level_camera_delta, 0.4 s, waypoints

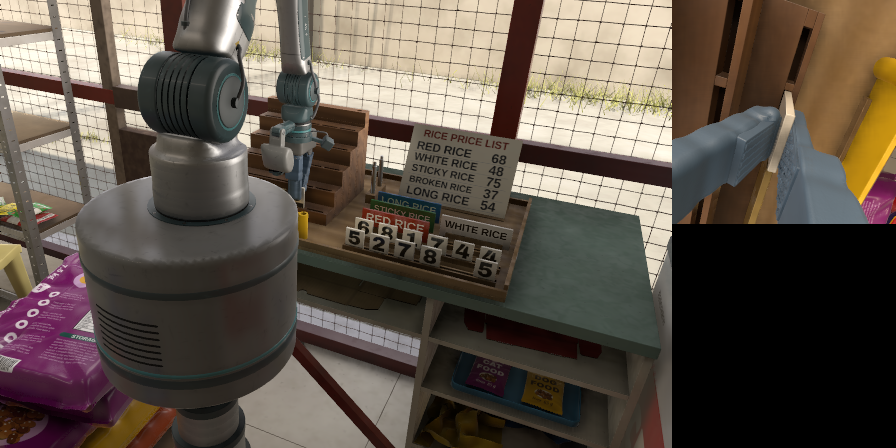R -72 520 1176, -1 100 -1, -40 -1 -92, 5. Base. Camera 594, 2 45 89, 100 -5 0

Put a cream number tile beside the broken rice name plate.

R500510500500500500495 B500500500
